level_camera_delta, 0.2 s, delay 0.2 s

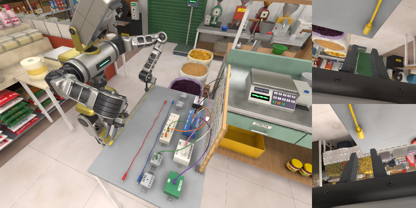R -246 684 454, -27 70 -66, 92 0 -38, 27. L -25 684 981, 23 71 67, -94 -1 33, 27. Base. Camera 747, 1 69 73, 100 -1 0

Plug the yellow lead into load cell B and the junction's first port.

R500518500500500500500 L500518500500499500500
